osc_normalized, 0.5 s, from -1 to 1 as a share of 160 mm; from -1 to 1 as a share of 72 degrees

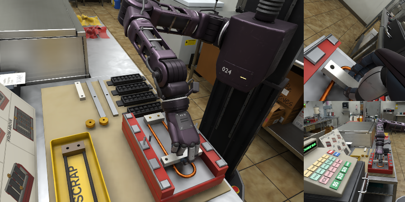R 478 64 85, 1 4 -100, 36 93 4, 15, tips 12 25 104, 19 53 105, 5 53 105, -9 36 47, -18 35 43. Base. Camera 797 207 484, -62 -51 -60, -70 71 11

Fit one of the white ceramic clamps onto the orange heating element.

[0.001, -0.002, -0.058, 0.000, 0.000, 0.000, 0.45, -0.009, -0.130, 0.032, 0.005, 0.076, 0.013, 0.004, 0.080, 0.024, 0.000, 0.000, 0.000, 0.000, 0.000, 0.000, 0.000, 0.000, 0.000]
